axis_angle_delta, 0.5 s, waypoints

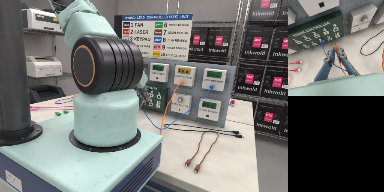R 581 202 126, 70 -5 -71, -7 -100 0, 11. Base. Camera -254 -241 369, 85 46 -24, 49 -87 7

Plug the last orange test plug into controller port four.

position: 4.2 2.8 0.2; rotation: -0.01 -0.01 1.00 3.9; gripper: 0.0
base: 0.0 0.0 0.0
